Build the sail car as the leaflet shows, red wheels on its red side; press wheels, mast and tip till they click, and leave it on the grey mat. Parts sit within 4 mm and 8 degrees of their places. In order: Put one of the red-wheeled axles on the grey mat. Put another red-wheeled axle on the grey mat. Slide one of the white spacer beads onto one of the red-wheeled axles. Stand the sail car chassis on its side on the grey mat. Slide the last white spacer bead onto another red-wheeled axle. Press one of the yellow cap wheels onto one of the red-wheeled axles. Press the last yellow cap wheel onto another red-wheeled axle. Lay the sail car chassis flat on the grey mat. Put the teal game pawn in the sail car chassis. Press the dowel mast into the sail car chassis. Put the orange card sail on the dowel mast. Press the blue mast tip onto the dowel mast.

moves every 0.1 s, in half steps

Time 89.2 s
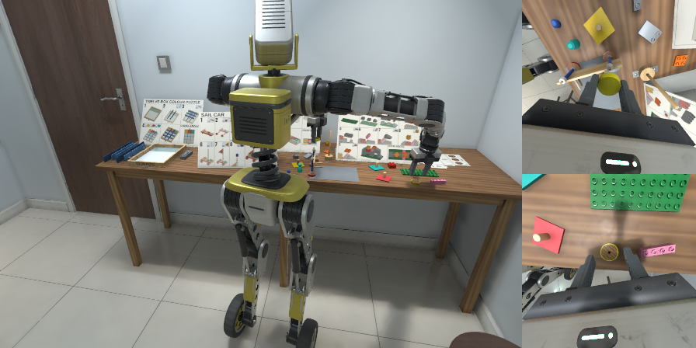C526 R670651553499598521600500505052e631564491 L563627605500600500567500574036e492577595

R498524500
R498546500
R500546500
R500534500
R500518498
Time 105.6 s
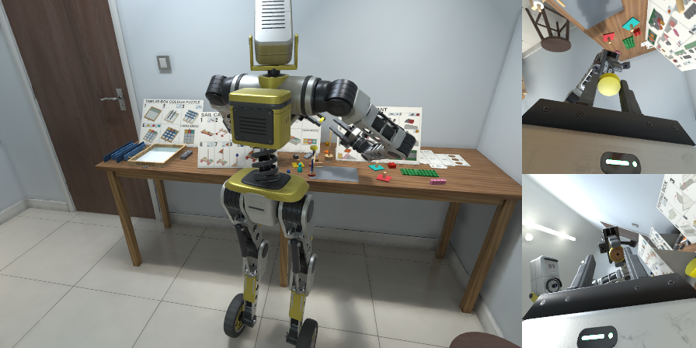C526 R579598592432449553489579561052e617593498 L568601594574556464562461568036e463596593

R507490495 L480550464518492556500
L480550464518490556500
L478548463518490554500
L478544463520490555500
L478542463520488555500
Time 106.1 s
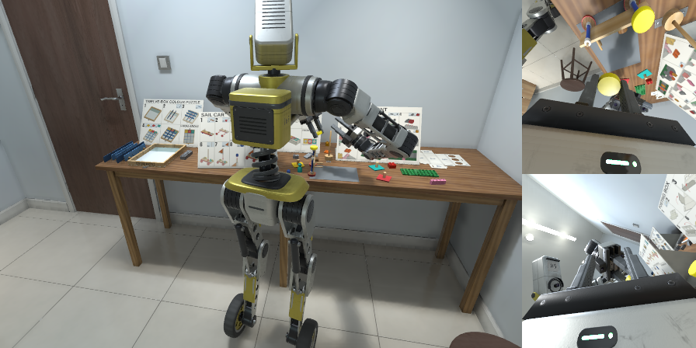C526 R580597591432449553489579561052e618592497 L562614584537591483570484570036e474588596

L478544463521488553500
L478544465521490549500
L482540474515492537500
L490534486508496522500
L495526495502498509500
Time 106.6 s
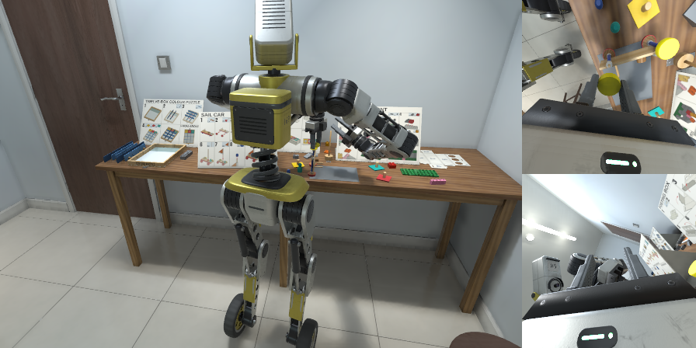C526 R580597591432449553489578561052e618592498 L557625577501600500567500574036e488585593

hold
L500504498
hold
hold
hold
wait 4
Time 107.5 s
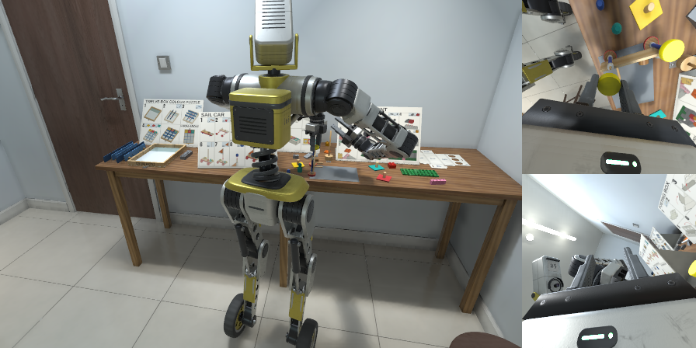C526 R580597591432449553489578561052e618592498 L557627577500600500567500575036e488586592

L495520505
L490540510
L490540510
L493530507
L497522504
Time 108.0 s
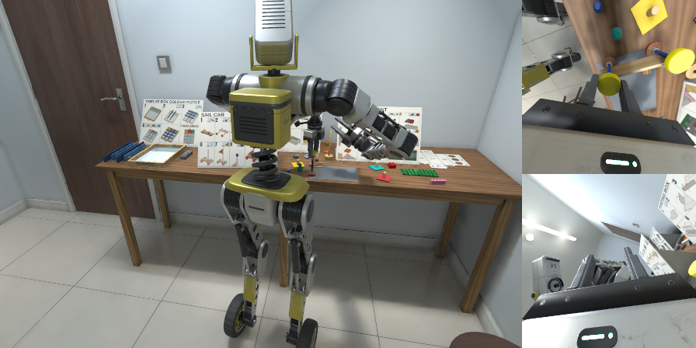C526 R580597591432449553489578561052e618592498 L555634578500600499567500575036e485588592

L500518502
L500514500
L500514498
hold
hold
